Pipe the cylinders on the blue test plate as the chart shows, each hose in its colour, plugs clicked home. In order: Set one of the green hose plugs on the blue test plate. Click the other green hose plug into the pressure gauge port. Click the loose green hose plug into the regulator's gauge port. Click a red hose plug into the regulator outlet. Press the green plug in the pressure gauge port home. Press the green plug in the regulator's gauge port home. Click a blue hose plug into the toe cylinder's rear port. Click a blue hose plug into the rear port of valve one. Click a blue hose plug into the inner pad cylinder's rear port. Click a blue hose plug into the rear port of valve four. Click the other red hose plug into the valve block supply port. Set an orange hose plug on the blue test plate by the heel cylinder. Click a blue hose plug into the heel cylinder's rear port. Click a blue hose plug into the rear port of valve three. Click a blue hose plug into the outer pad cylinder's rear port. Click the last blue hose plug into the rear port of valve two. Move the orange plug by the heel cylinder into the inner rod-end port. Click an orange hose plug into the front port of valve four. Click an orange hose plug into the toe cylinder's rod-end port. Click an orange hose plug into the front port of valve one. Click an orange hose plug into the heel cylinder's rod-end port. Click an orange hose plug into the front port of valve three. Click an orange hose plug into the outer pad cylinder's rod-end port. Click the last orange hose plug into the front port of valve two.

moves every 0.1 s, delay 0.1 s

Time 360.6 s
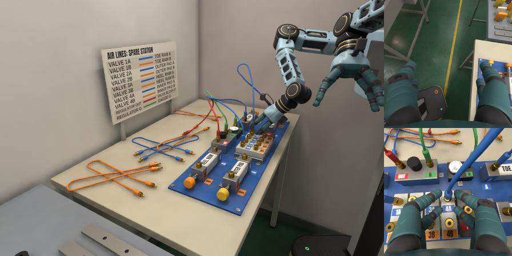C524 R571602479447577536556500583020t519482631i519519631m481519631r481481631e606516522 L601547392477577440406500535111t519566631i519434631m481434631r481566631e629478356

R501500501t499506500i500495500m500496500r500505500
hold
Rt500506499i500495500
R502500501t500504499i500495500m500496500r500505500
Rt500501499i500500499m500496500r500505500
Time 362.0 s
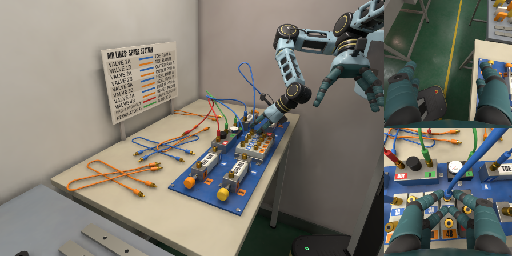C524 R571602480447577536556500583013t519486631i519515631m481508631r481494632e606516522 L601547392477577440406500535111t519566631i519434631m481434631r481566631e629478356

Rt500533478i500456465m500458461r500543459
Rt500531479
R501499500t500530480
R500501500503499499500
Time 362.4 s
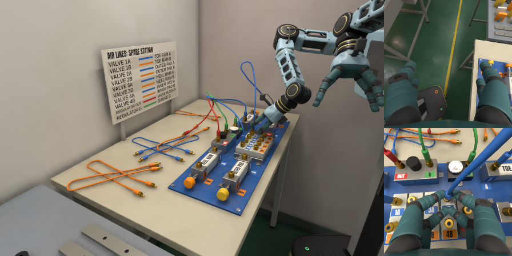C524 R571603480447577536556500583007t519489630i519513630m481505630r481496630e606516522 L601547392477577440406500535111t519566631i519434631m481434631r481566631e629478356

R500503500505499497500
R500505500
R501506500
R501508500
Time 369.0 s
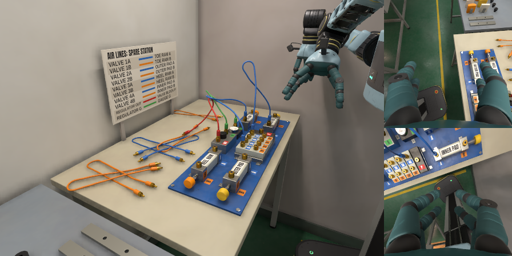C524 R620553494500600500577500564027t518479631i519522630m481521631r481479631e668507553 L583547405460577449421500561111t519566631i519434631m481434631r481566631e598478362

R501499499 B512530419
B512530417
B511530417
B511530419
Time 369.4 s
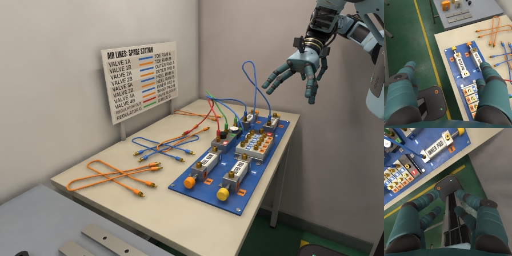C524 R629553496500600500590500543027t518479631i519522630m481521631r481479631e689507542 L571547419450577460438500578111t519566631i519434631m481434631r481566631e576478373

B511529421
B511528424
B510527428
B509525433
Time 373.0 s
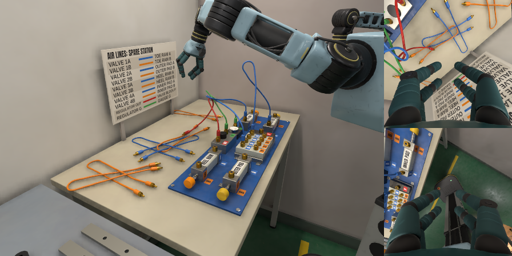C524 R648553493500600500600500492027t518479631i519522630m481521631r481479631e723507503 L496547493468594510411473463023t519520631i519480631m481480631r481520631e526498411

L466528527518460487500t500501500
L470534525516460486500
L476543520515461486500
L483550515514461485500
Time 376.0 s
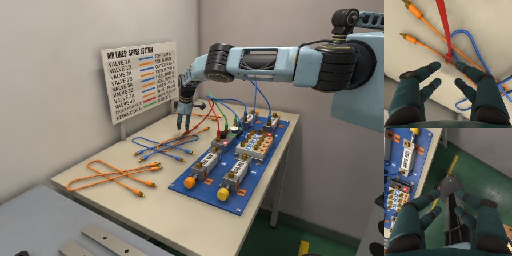C524 R648553494500600500600500492027t518479631i519522630m481521631r481479631e723507503 L492609504489597524493523403026t519521631i519479631m481479631r481521631e525527425

L503511501500505502500
L503515503499507503500
L502517503499508504500
L501516504499508505500
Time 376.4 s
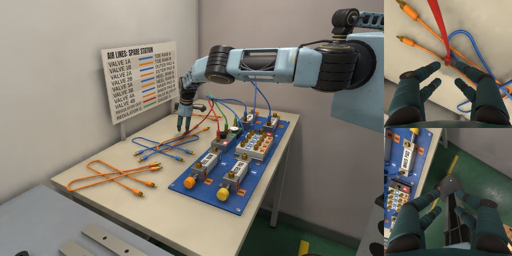C524 R648553493500600500600500492027t518479631i519522630m481521631r481479631e723507503 L493612505489596524488523403026t519521631i519479631m481479631r481521631e526529426

L500512503500506504500
L500508502
L500504500500502501500
hold
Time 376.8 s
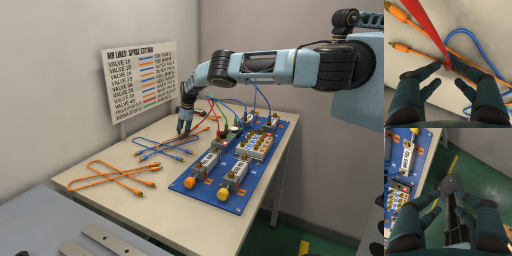C524 R648553494500600500600500492027t518479631i519522630m481521631r481479631e723507503 L493617506486596524480521404026t519521631i519479631m481479631r481521631e528532428

hold
hold
hold
Lt500495500i500505500m500505500r500495500
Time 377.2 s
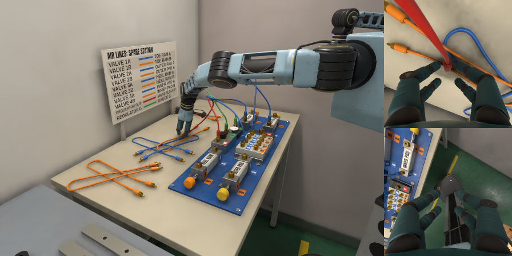C524 R648553494500600500600500492027t518479631i519522630m481521631r481479631e723507503 L492617506486596524479521404026t519521631i519479631m481479631r481521631e528533429

hold
L501499499501499500500t500495500i500505500m500505500r500495500
Lt500495500i500505500m500505500r500495500
Lt500495500i500505500m500505500r500495500
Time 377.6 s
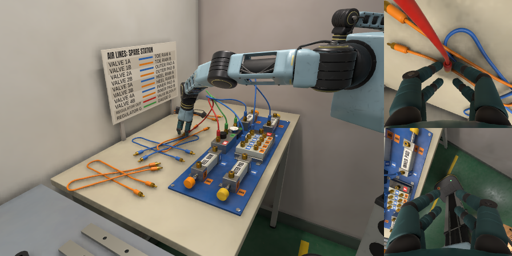C524 R648553494500600500600500492027t518479631i519522630m481521631r481479631e723507503 L492617506486596524480521404016t519516631i519484631m481484631r481517631e528533429

L501499498500500500500t500495500i500505500m500505500r500495500
Lt500499500i500500499m500505500r500495500
Li500500499m500505500r500495500
Lm500505500r500495500
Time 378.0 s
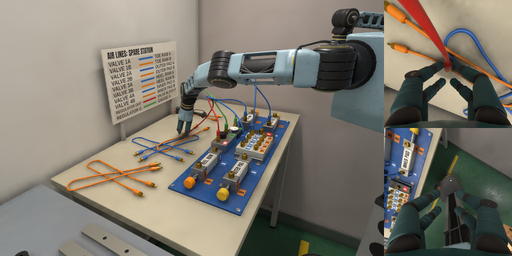C524 R648553494500600500600500492027t518479631i519522630m481521631r481479631e723507503 L492617506486596524480521404012t519513632i519485631m481489631r481511631e528533428

Lm500505500r500495500
Lt500498499m500503500r500497500
L501498499t500486494i500519492m500518491r500482491
L501492499t500475486i500535479m500532476r500468476
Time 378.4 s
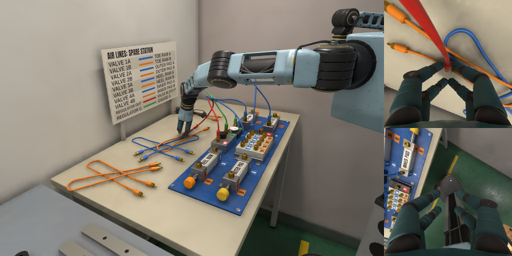C524 R648553494500600500600500492027t518479631i519522630m481521631r481479631e723507503 L492617506486596524480521404012t519513631i519484631m481493631r481507631e528533428

L501486499i500536477m500532475r500468475
L501481499t500476487i500536477m500533475r500467475
L501480499t500477487i500537475m500533474r500467474
L501485499t500476487i500538475
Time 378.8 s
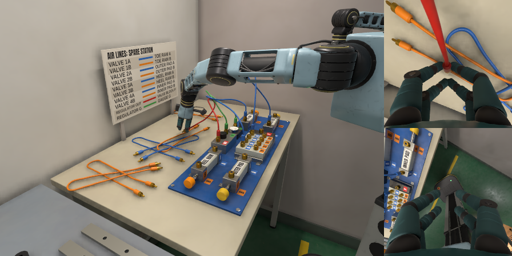C524 R648553494500600500600500492027t518479631i519522630m481521631r481479631e723507503 L492613506486596524480521404007t519510630i519486631m481495630r481505630e527530427

L501491499t500476486i500539474m500534473r500466473
Lt500475486i500539473m500535472r500465472
Lt500475485i500540472m500535471r500465471
Lt500474485i500540471m500536470r500464470
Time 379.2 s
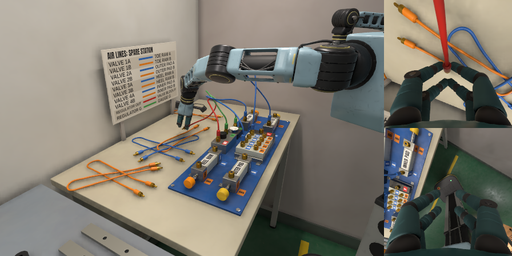C524 R648553494500600500600500492027t518479631i519522630m481521631r481479631e723507503 L492610506486596524480521404007t519510630i519486630m481495630r481505630e527528426

Lt500474484i500541470m500536469r500464469
Lt500473484i500541469m500537468r500463468
L501496498t500472483i500542467m500538466r500462466
L500492498t500472482i500543466m500538465r500462465
L497479494500506500500t500471482i500543465m500539464r500461464
L493461487499517500500t500471481i500544464m500539463r500461463
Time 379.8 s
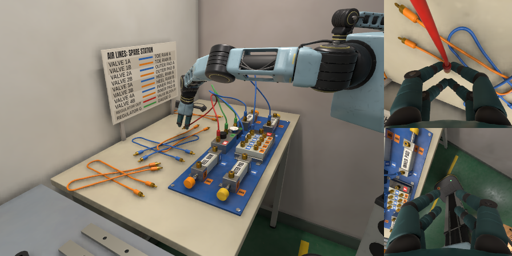C524 R648553494500600500600500492027t518479631i519522630m481521631r481479631e723507503 L492609506486596524480521404007t519510630i519486630m481496630r481505630e526528426

L490446481499530499500i500545463m500540462r500460462
L488439478498543499500
L488439478497551499500
L490441480497557500500
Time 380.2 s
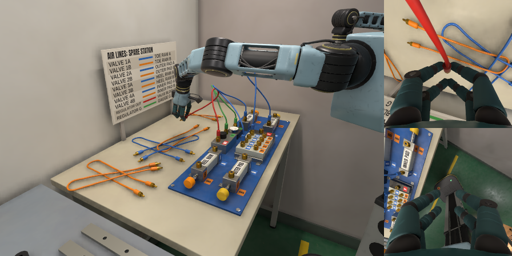C524 R648553493500600500600500492027t518479631i519522630m481521631r481479631e723507503 L490595502493596526454520413007t519510630i519487630m481496630r481505630e522522419

L492443481497559500500
L495446480497560500500
L500448477498561500500
L506451474498562501500
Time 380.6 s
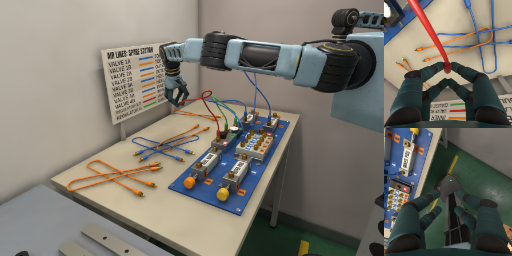C524 R648553494500600500600500492027t518479631i519522630m481521631r481479631e723507503 L486576495509597522411518458007t519510630i519487630m481496630r481505630e523518418

L514455469499562502500
L522460464499562502500
L531467460499562502500e491482469
L538476457500562502500e489486461
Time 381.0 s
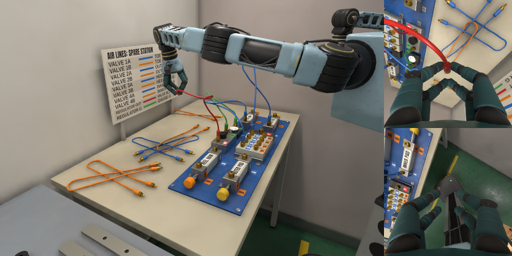C524 R648553494500600500600500492027t518479631i519522630m481521631r481479631e723507503 L490561486518598510404515525007t519510630i519487630m481496630r481505630e523513416

L545485457500561501500e490492457
L551493458501561501500e491498459
L555497461501561500500
L559499464501561500500
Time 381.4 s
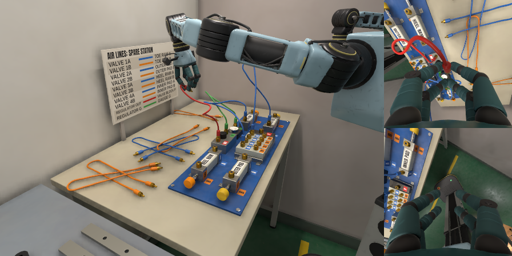C524 R648553493500600500600500492027t518479631i519522630m481521631r481479631e723506503 L503555472518598498442512580007t519510630i519487630m481496630r481505630e519510402

L562499469501560501500
L566500474501559503500
L572500481503555507500t500471482i500545462
L578501489506547512500e502492499
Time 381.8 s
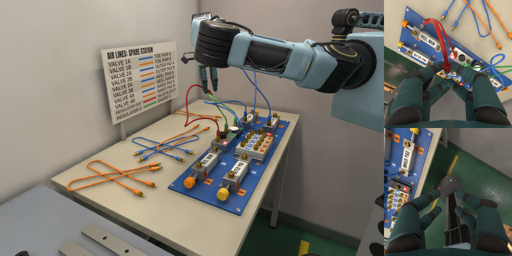C524 R648553493500600500600500492027t518479631i519522630m481521631r481479631e723506503 L522555462511599490505510599007t519510630i519487630m481496630r481505630e518511391

L586503497510535518500
L594505504514521523500
L598506510517510526500
L599507516520505528500e537454585
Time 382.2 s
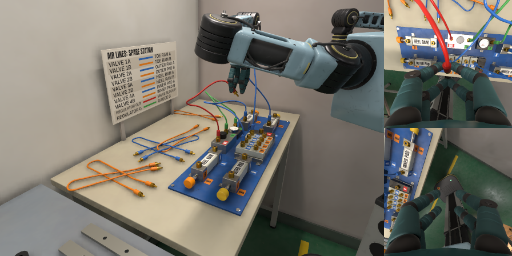C524 R648553493500600500600500492027t518479631i519522630m481521631r481479631e723507503 L548556460487599498546507588007t519510630i519487630m481496630r481505630e519507394

L596511524521503528500e562452603
L592517532521503528500e588460609
L580536533520503526500
L562562527519503524500
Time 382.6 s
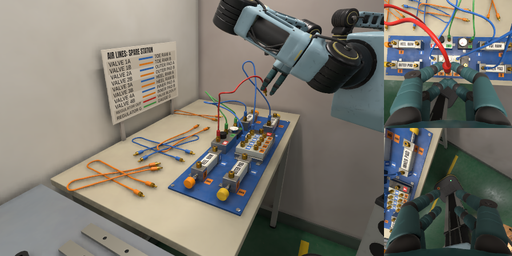C524 R648553494500600500600500492027t518479631i519522630m481521631r481479631e723506503 L578558468456587520548504588007t519510630i519487630m481496630r481505630e536492425

L536583521515503518500
L509593517510503511500
L485581518
L470556520503502501500
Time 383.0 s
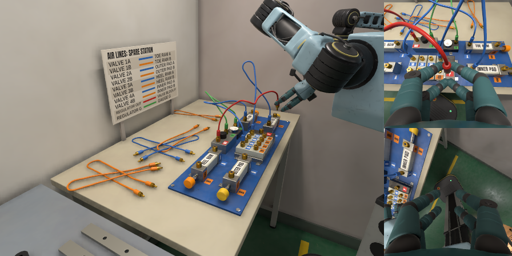C524 R649553494500600500600500492027t518479631i519522630m481521631r481479631e723506503 L593581478437570534549502587007t519510630i519487630m481496630r481505630e565499451

L468530518
L476512512
L486504506i500545460
hold
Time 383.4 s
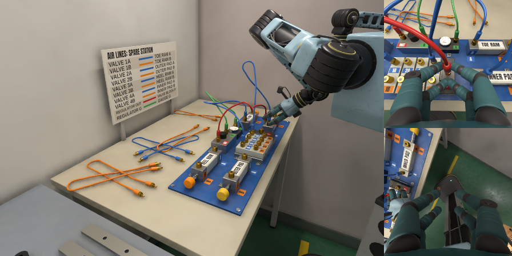C524 R648553494500600500600500492027t518479631i519522630m481521631r481479631e723507503 L584596484436568536550501587007t519510630i519487630m481496630r481505630e564506453

hold
hold
hold
hold
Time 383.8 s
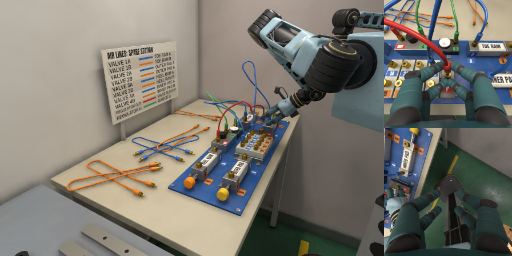C524 R648553494500600500600500492027t518479631i519522630m481521631r481479631e723507503 L582596485437568537550500586007t519510630i519487630m481496630r481505630e563506453

hold
L499500499
hold
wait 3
Lt500472483
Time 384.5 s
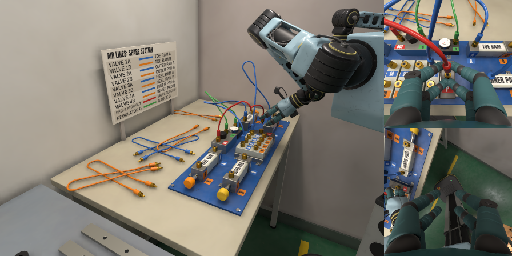C524 R648553494500600500600500492027t518479631i519522630m481521631r481479631e723507503 L582596485437568537550500586007t519510630i519487630m481496630r481505630e563506452

hold
hold
hold
L500504499499500500500
L500508499497500500500
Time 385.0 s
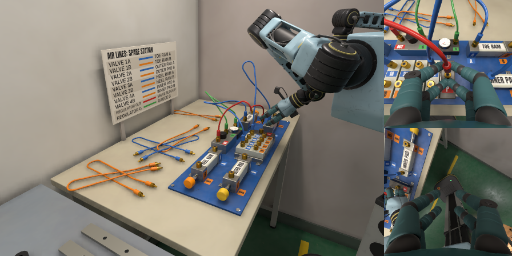C524 R648553494500600500600500492027t518479631i519522630m481521631r481479631e723507503 L582596485437568537550500586007t519510630i519487630m481496630r481505630e563506452

L500512499496500500500
L500512499496500500500
L500510499
L500506499
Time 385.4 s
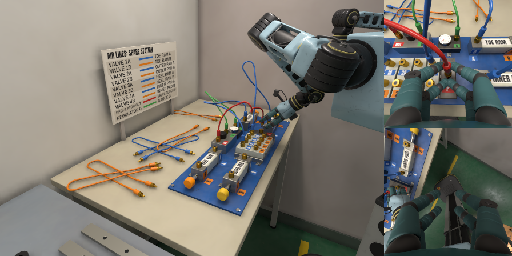C524 R648553494500600500600500492027t518479631i519522630m481521631r481479631e723507503 L582600485437570534550504586007t519510630i519487630m481496630r481505630e564508453

L500505498
L500505498
L500505498
L500505499
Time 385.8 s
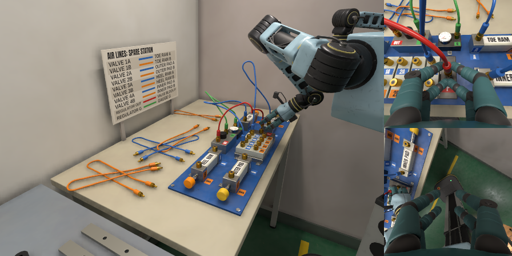C524 R648553494500600500600500492027t518479631i519522630m481521631r481479631e723507503 L582602485437570533550504586007t519510630i519487630m481496630r481505630e564510454

hold
L499502499
hold
hold
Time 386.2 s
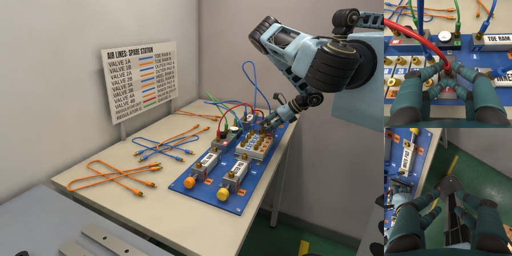C524 R648553494500600500600500492027t518479631i519522630m481521631r481479631e723507503 L582603485436569534550504586007t519510630i519487630m481496630r481505630e565510454

L499503499
L499506499
L499507499
L499508499
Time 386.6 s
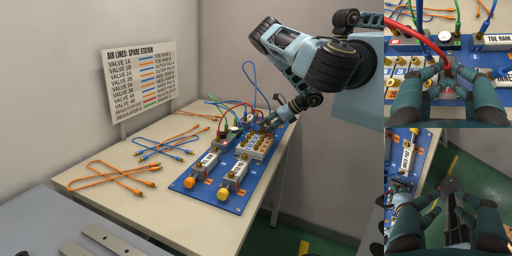C524 R648553494500600500600500492027t518479631i519522630m481521631r481479631e723507503 L582603485436569534550504586007t519510630i519487630m481496630r481505630e565511454

L499508499
L499509499
L499510499
L499510499t499470479i500544464
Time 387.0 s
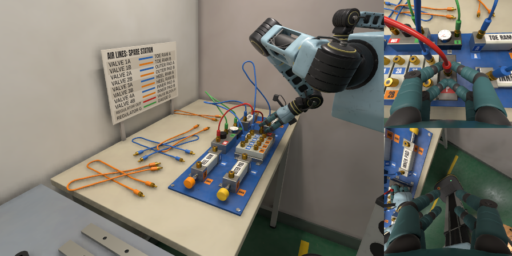C524 R648553493500600500600500492027t518479631i519522630m481521631r481479631e723507503 L582605485436569534550504586007t519510630i519487630m481496630r481505630e565512455

hold
hold
L499503498
L499500498
hold
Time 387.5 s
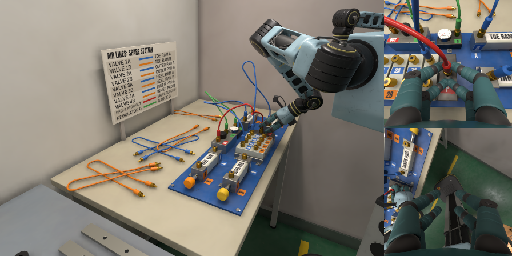C524 R648553493500600500600500492027t518479631i519522630m481521631r481479631e723507503 L582605485436569534550504586006t519510629i519487630m481496630r481505630e565513455

hold
hold
R500497498 Lt500476486i500536476m500533474r500467474
R500492498 Lt500491496i500514494m500513493r500487493
R499478498 Lt500501500i500499500m500499500r500501500
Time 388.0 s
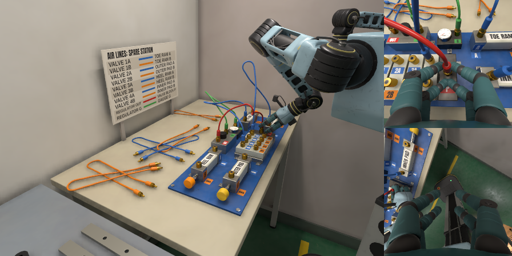C524 R648553494500600500600500492027t518479631i519522630m481521631r481479631e723507503 L582605485436569534550504586007t519510629i519487630m481495630r481505630e565512455

R499463499 L500500499t500503500i500497500m500497500r500503500
R499447498 L501499498t500505500i500495500m500495500r500505500
R499438498 L503495497t500510501i500491500m500487500r500513500
R500444498e491478496 L509484493t500510501i500491500e504488498
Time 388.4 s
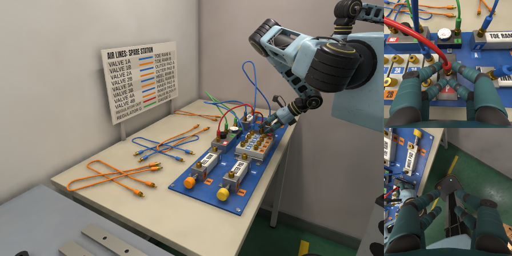C524 R648543494499600500600501492027t518479631i519522630m481521631r481479631e722503503 L582605485437570534550504586014t519513629i519483631m481492630r481508630e565512455

R500458497 L514469489500499500500t500505501i500497500m500490500
R500476498 L514450488500492499500i500501501r500505501
L510433489500483499500m500497501
L504424493500473498500i500502500
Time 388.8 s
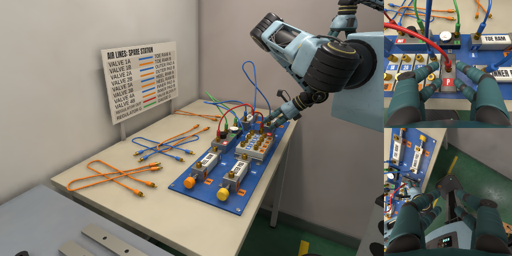C524 R648528494499600500600501492027t518479631i519522630m481521631r481479631e720497501 L586597483436570532549504587028t519521631i519477631m481481630r481519631e566507454

L498423494500467498500i500501500r500501500e494466483
L491426493500463497500e501457478
L485430489500461497500e503453473
L476438482501460497500e499454468
